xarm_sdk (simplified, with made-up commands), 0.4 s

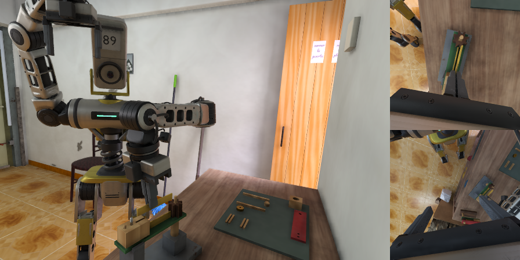R 341 -25 1410, 0 0 -100, 0 100 0, 110. L 519 195 1057, -12 13 -98, 75 67 0, 2. Base. Camera 989 213 1311, -97 16 -17, 16 99 5
right.set_servo_cartesian([340.7, -25.4, 1410.4, 180.0, 0.0, 180.0])
right.set_gripper_position(850)
left.set_servo_cartesian([519.2, 194.9, 1057.3, -179.8, -10.1, 131.7])
left.set_gripper_position(13)
base.move(0.0, 0.0, 0.0)

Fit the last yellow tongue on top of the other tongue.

right.set_servo_cartesian([340.6, -25.3, 1410.4, 180.0, 0.0, 180.0])
left.set_servo_cartesian([516.8, 191.6, 1042.9, -179.8, -10.0, 131.8])
left.set_gripper_position(0)
